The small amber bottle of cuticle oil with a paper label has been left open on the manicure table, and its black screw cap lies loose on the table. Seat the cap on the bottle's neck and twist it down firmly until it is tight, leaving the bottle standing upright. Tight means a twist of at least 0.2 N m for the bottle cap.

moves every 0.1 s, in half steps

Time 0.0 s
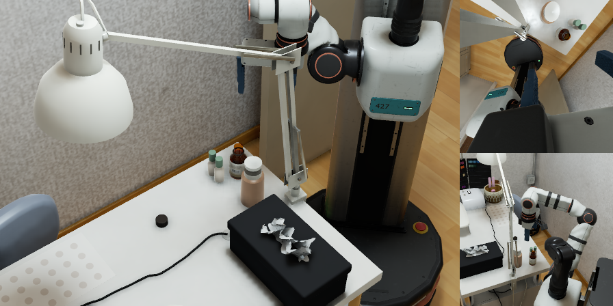C545 R529771568500600500401500513096e518732631

R502500499500500500460
R501506512498502501460
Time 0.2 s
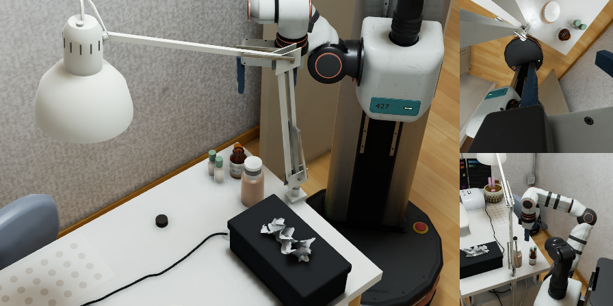C545 R529771568500600500401500513094e518732631

R501518533494504502460
R486530543488510501460
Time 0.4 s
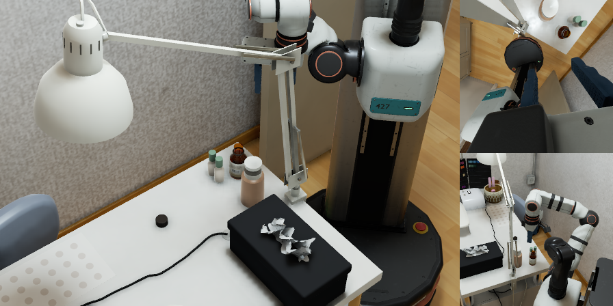C545 R528773572499600496401500515047e515736634

R463540535486522500485
R440540497486528497500
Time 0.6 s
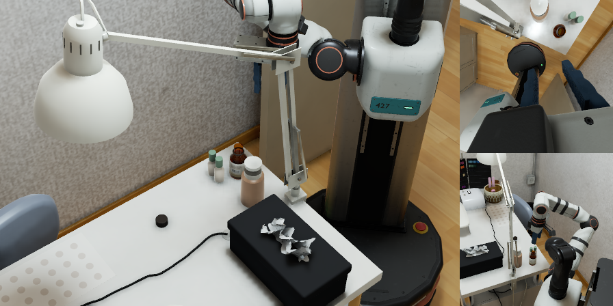C545 R525777575500600491402502522044e504749636

R424532452491528494500
R418530432500526493500
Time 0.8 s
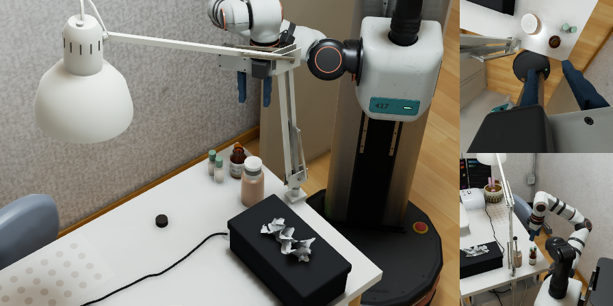C545 R514781569502599486406507534044e497760630

R415534435505526494500
R415542439507526496500
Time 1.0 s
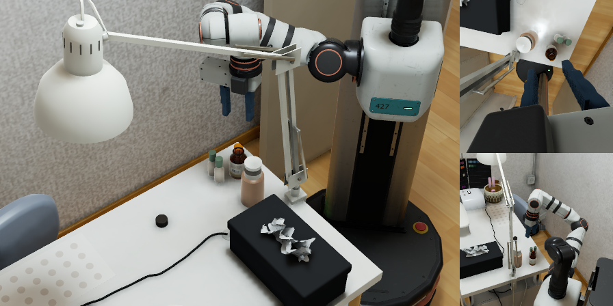C545 R505785562505599489410509543044e495762626

R416552441508526497500
R419560441510524500500
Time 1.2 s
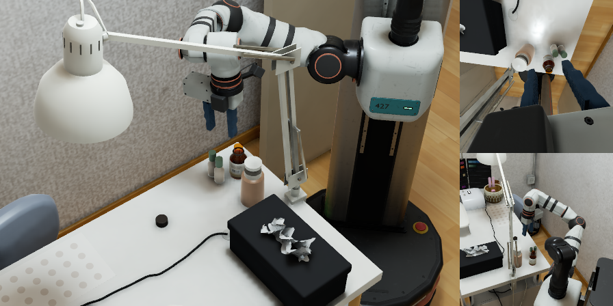C545 R496792555506600492415509552044e495760623

R422564442509524503500
R425566442508526504500
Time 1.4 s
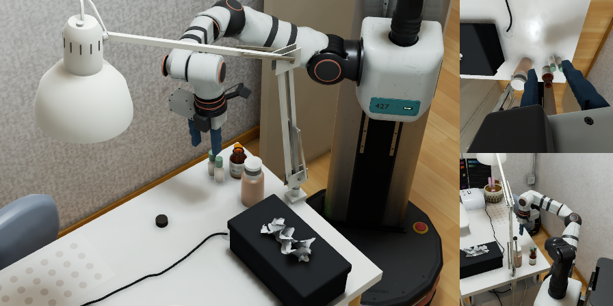C545 R489797551505600495418507557044e497755617

R426568441507526503500
R427570443505526504500
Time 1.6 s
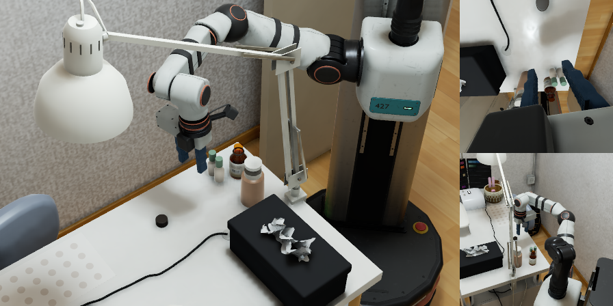C545 R479807543505600499426505567044e498753608

R427572443504526507500
R431570445502524506500
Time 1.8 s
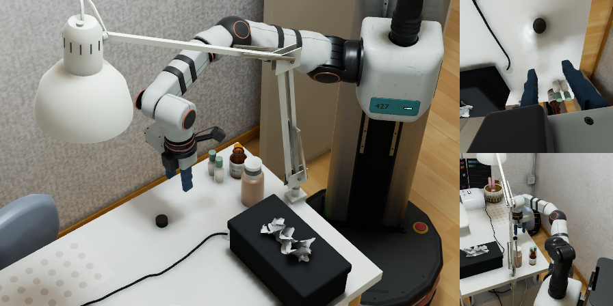C545 R473813538504600500431503572044e500754598

R439566449500522507500
R451554460498518508500
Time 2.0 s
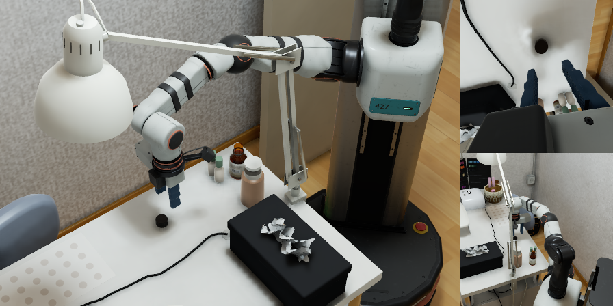C545 R465822532502600501438500579044e501759588

R465540470497514507500
R478524481496516505500
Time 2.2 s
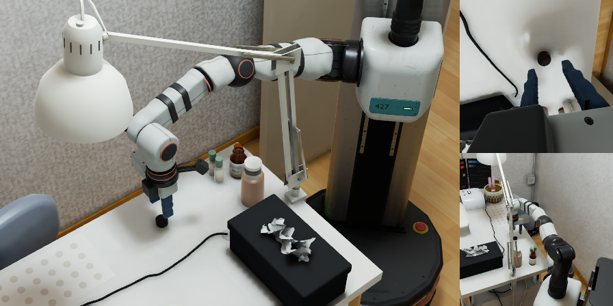C545 R462826529501600501443500582044e502764583

R490510492498522504500
R498500497499518503500
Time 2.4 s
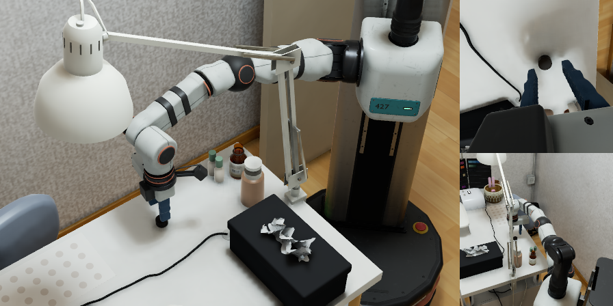C545 R461827529500600500450500586044e502766581

hold
hold
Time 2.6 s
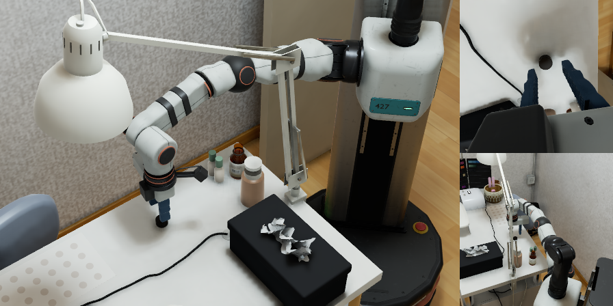C545 R461827528500600500451500587044e502766581

hold
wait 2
R505498504
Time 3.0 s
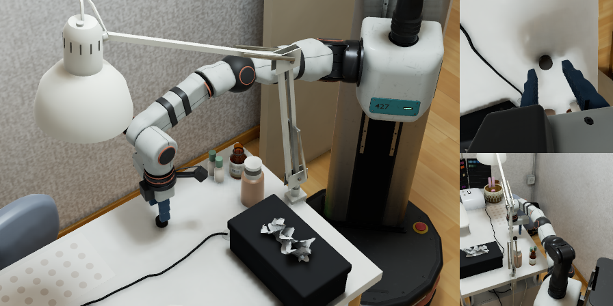C545 R461827528500600500451500587044e502766581

hold
hold
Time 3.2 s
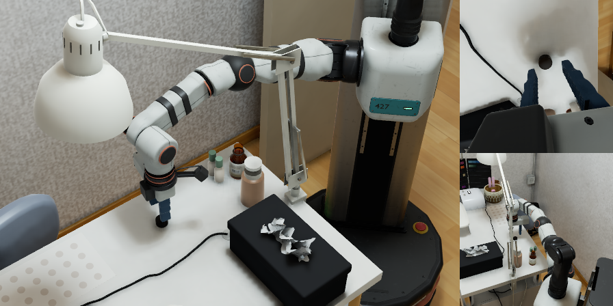C545 R461827529500600500451500587044e502765581

hold
R502510506
R504524509
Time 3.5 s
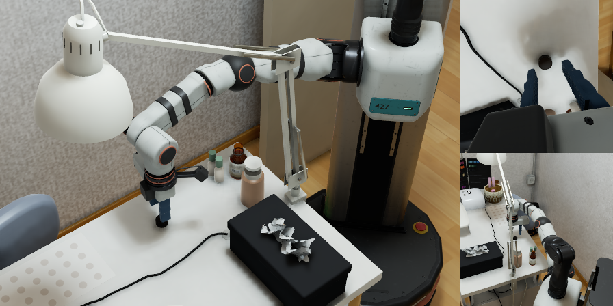C545 R461828529500600500451500587044e502766582

R503530508
R502532503
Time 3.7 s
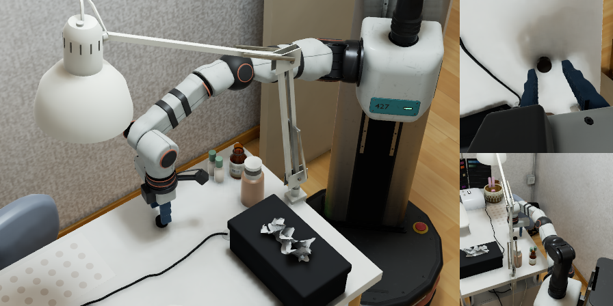C545 R461831530500600500451500587044e501766582

R501526502
R502516503
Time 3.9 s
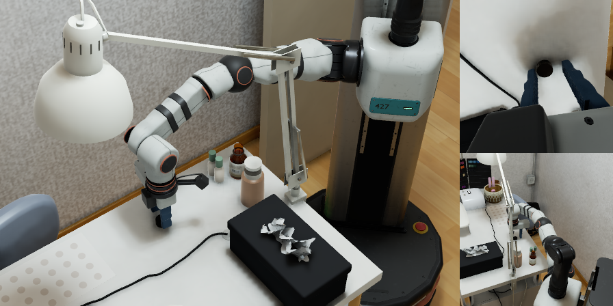C545 R461835530500600500451500587044e501767582

R504506502
R503500501
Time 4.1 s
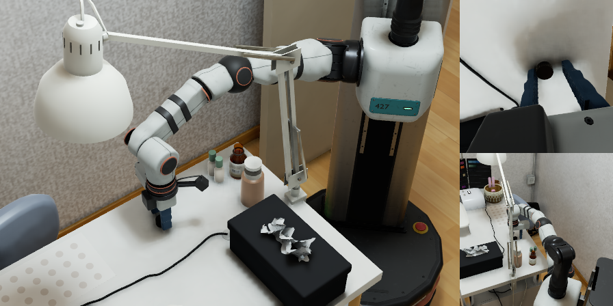C545 R461836530500600500451500587044e501767582

hold
hold
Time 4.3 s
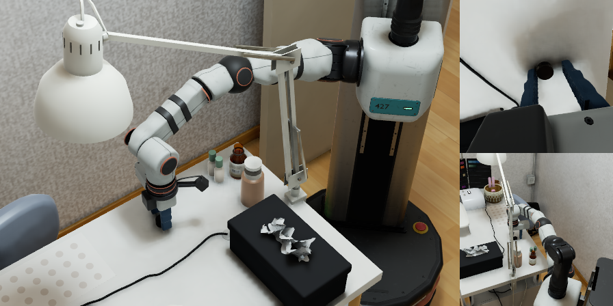C545 R461836530500600500451500587044e501768582

R502498503500500500460
R502498503500500500460
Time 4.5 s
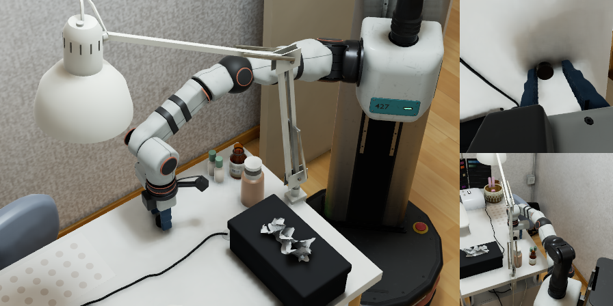C545 R461836530500600500451500587044e501768582

R503498501500500500460
R503498501500500500473
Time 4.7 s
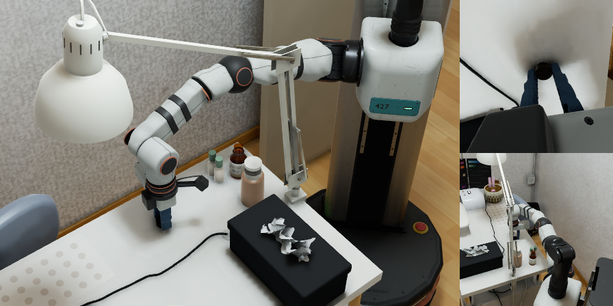C545 R461836530500600500451500587027e501768582

hold
R503492505
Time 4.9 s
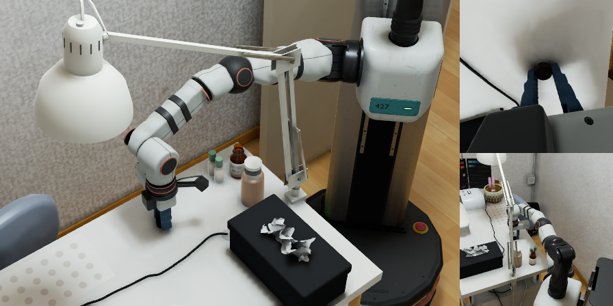C545 R461836530500600500451500587026e501768582

R503484508
R507476522
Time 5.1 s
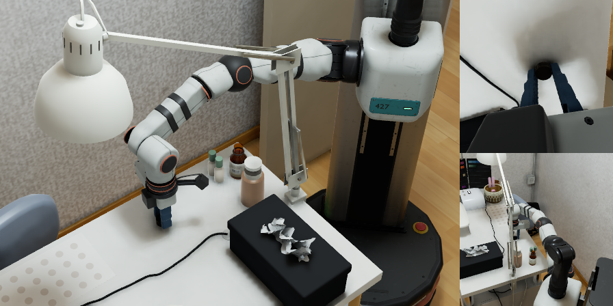C545 R461834530500600500451500587026e501767583

R516472538
R519474550
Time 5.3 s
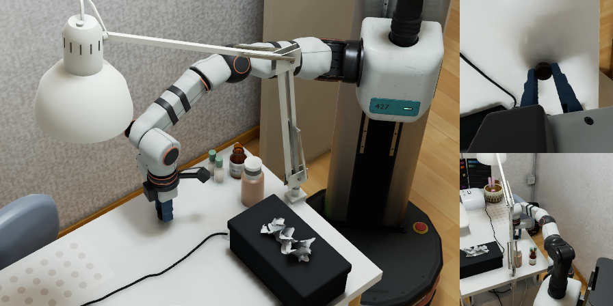C545 R462831534500600500451500587026e499763588

R521482556
R518490548
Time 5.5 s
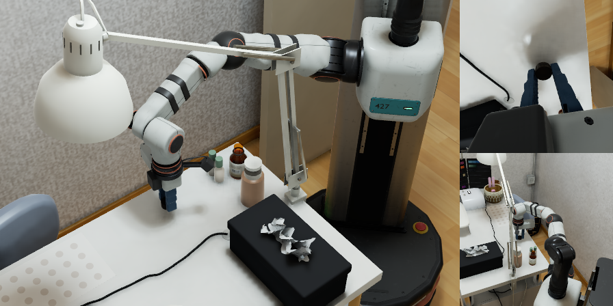C545 R464829540500600499451500587026e497761596

R515494536
R508498519
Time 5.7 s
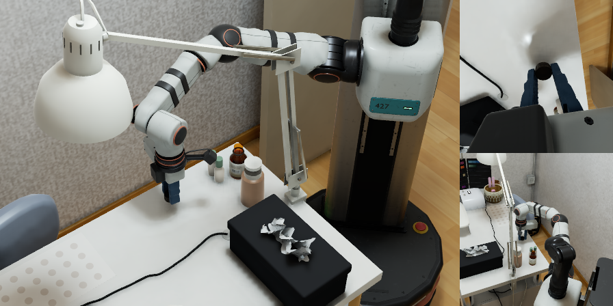C545 R466829543500600500451500587026e495761602

R504500507
hold
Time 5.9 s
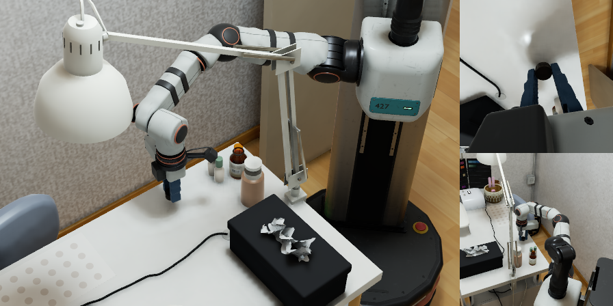C545 R466829544500600500451500587026e495762602

hold
hold
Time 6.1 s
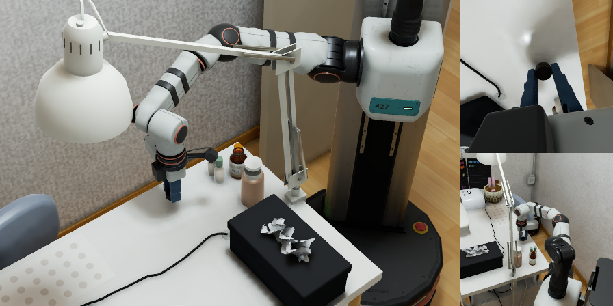C545 R466829544500600500451500587026e495762602

R501494502
R503488501e498492501
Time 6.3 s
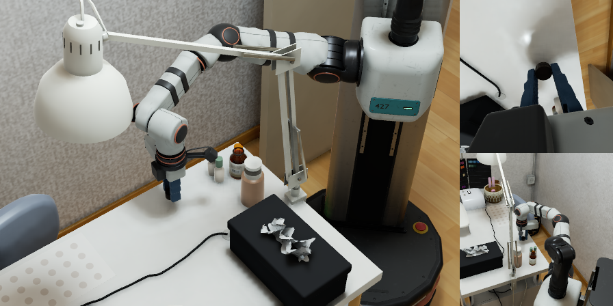C545 R466828544500600500451500587026e495762602

R503480501e498482501
R503474501e498476501
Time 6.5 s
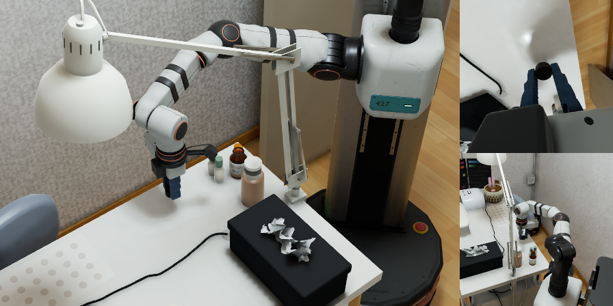C545 R466826544500600500451500587026e495759602

R503468501e498470501
R501460502e498464501
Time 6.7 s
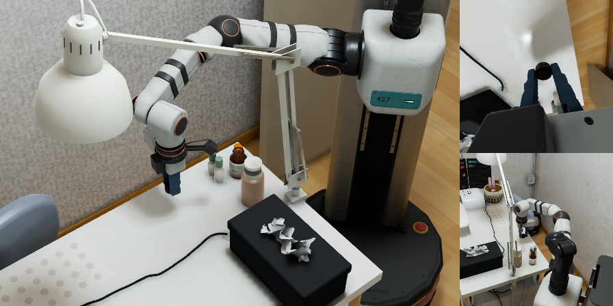C545 R466822544500600500451500587026e495756602

R501454502e498460501
R503450501e501458502
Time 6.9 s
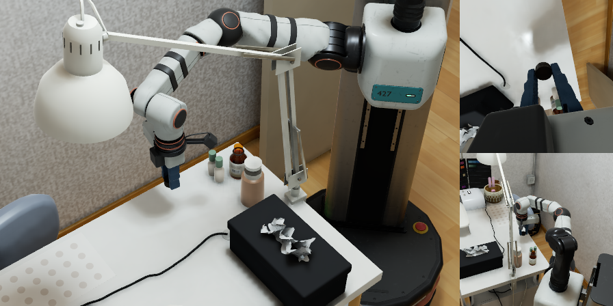C545 R466816544500600500451500587026e495751603

R503452501e500460500
R503458501e500464500
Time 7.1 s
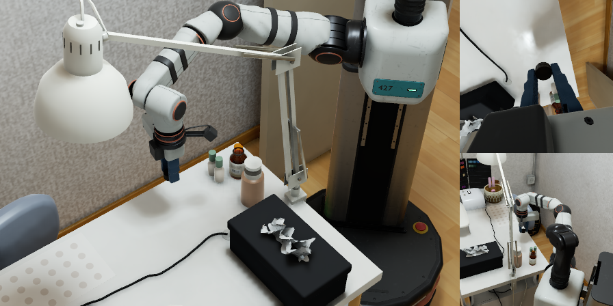C545 R466812544500600500451500587026e495747603

R503464501e498466501
R503464501e498464501
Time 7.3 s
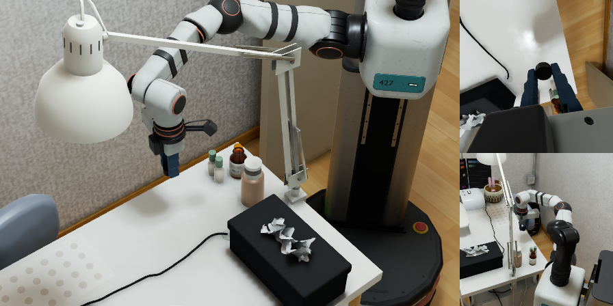C545 R466807544500600500451500587026e495743603

R501462502e498462501
R501458502e498462501
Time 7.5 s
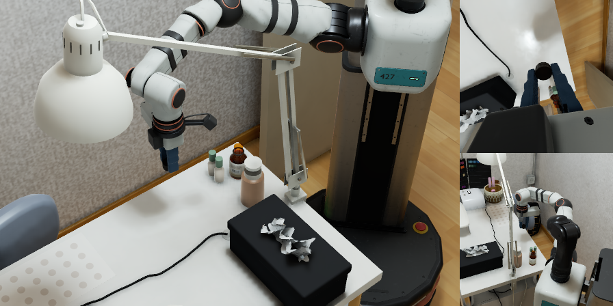C545 R466803544500600500451500587026e495738603

R503460501e500464500
R503462501e500464500
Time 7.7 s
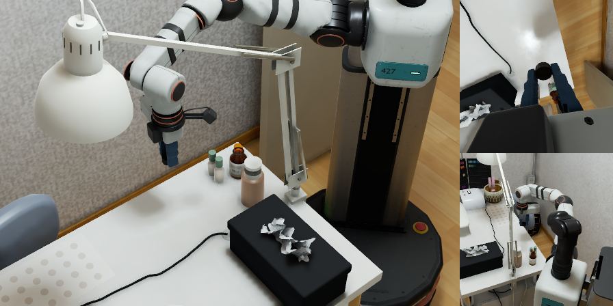C545 R466799544500600500451500587026e495734603

R503464501e498464501
R503462501e498464501
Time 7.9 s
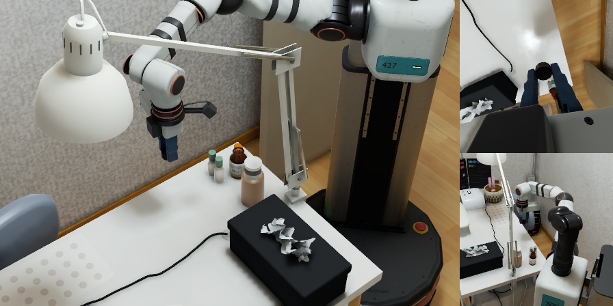C545 R466795544500600500451500587026e495730603

R503462501e498464501
R503460501e498464501
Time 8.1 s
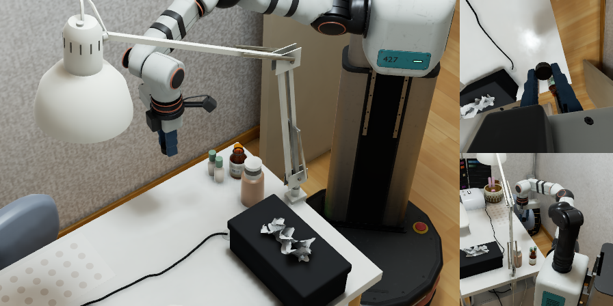C545 R466790544500600500451500587026e495726603

R503460501e498464501
R503460501e498464501
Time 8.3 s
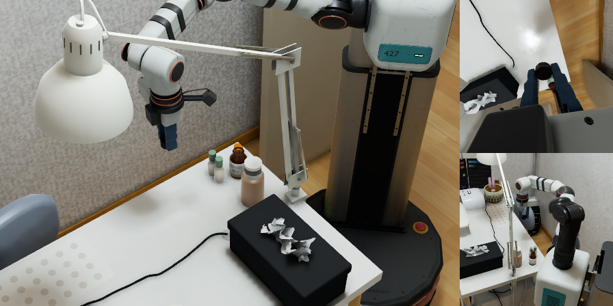C545 R466786544500600500451500587026e495721603

R501462502e498464501
R501462502e498464501
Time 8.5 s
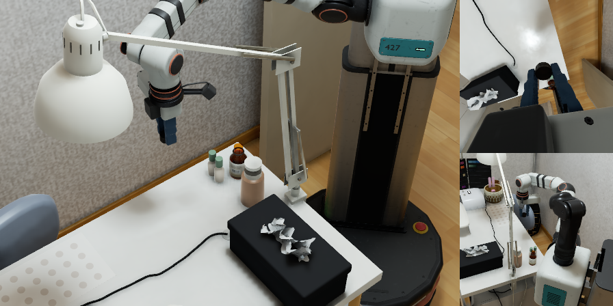C545 R466782544500600500451500587026e495717603

R503462501e498464501
R503460501e500464500
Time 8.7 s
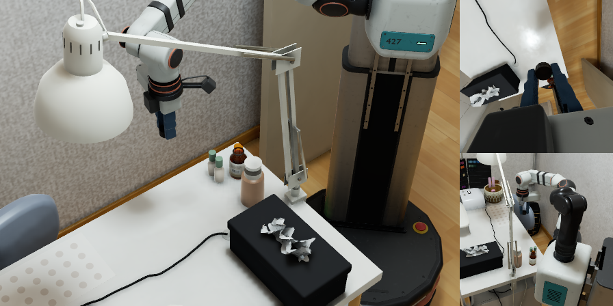C545 R466778544500600500451500587026e495713603

R503464501e498466501
R503466501e498466501
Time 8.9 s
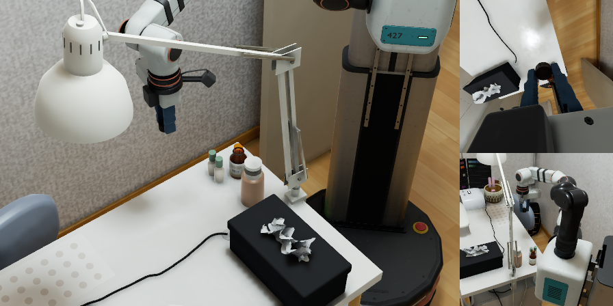C545 R466774544500600500451500587026e495709603

R503460501e498464501
R503460501e498464501
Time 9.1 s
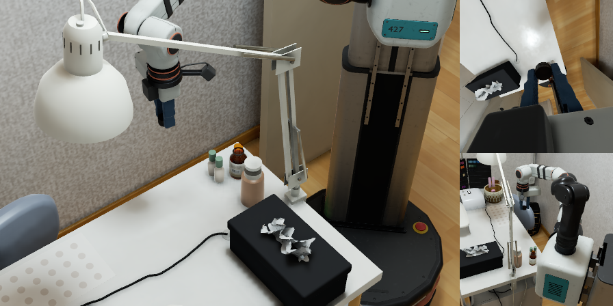C545 R466769544500600500451500587026e495705603

R504462502e498466501
R503464501e498466501
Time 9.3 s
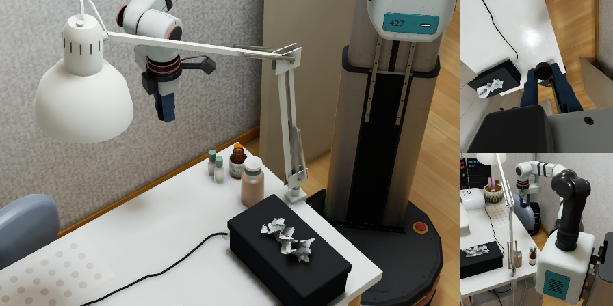C545 R466765544500600500451500587026e495701603

R503462501e500466500
R503464501e498466501
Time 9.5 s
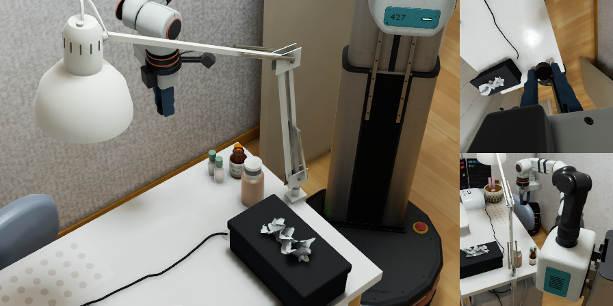C545 R466761544500600500451500587026e495697603

R503464501e498466501
R501464502e498466501
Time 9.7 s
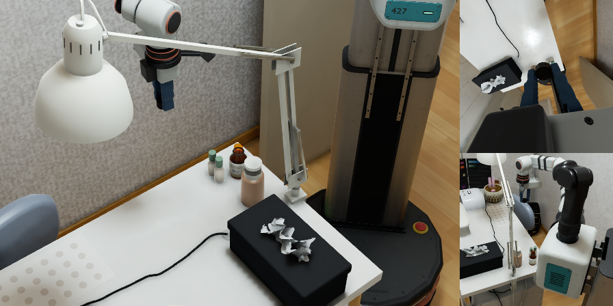C545 R466758544500600500451500587026e495693603

R501462502e498466501
R504464502e498466501
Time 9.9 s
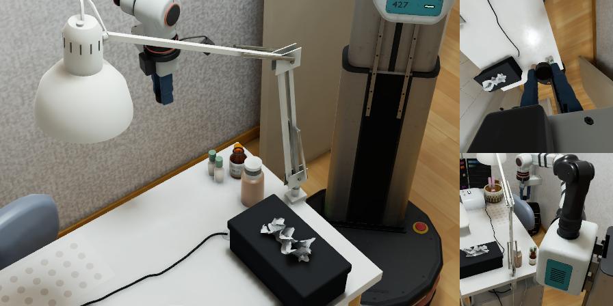C545 R466754544500600500451500587026e495689603

R503462501e498464501
R503462501e500464500
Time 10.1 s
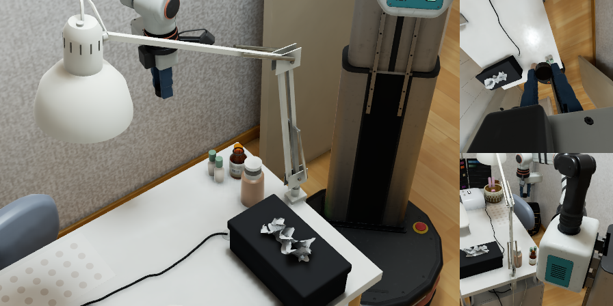C545 R466749544500600500451500587026e495685603

R503462501e498464501
R503466501e498466501
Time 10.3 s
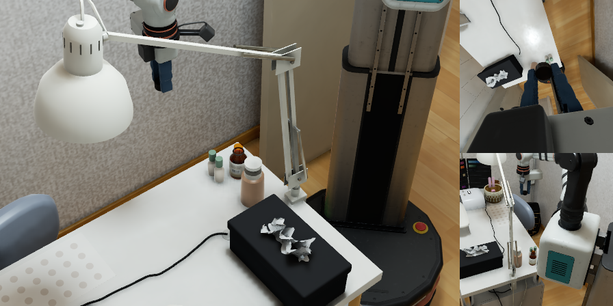C545 R466745544500600500451500587026e495681603

R504474502e497468499
R504482502e498478501
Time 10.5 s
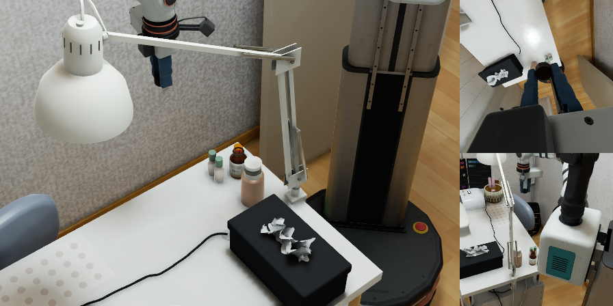C545 R466743544500600500451500587026e495677603

R503488501e500488500
hold
